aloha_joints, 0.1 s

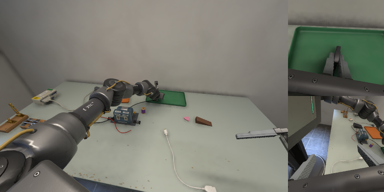R joints 63 52 -26 137 -65 38 -115, 340 -143 297, -20 86 -46, 85 39 36, 110. L joints 82 17 -109 46 -27 -17 -61, 849 246 20, 76 1 -65, 0 -100 0, 12. Torso joints 665. Base. Camera 128 38 576, 72 35 -60, 44 -90 0
[1.436, 0.295, -1.911, 0.802, -0.474, -0.297, -1.060, 0.11, 1.098, 0.916, -0.458, 2.384, -1.128, 0.657, -2.001, 1.00, 0.665, 0.000, 0.000, 0.000]

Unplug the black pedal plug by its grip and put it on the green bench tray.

[1.434, 0.294, -1.912, 0.794, -0.471, -0.292, -1.063, 0.33, 1.098, 0.915, -0.458, 2.383, -1.129, 0.657, -2.001, 1.00, 0.665, 0.000, 0.000, 0.000]
